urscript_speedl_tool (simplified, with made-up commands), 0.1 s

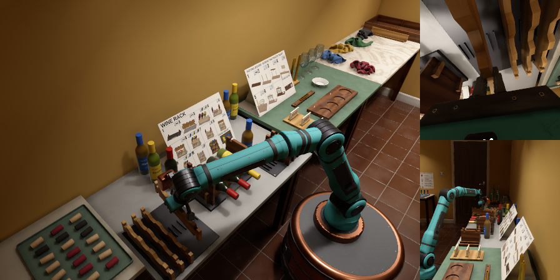R -119 956 730, -22 94 26, -78 -1 -63, 14. Base. Camera 1085, 1 64 77, 100 -1 0

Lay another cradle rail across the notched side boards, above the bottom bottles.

speedl(in_tool([-0.164, -0.153, -0.155, 0.29, 0.00, 0.85]), a=5)
rq_move(255)
set_base([0.000, 0.000, 0.00])
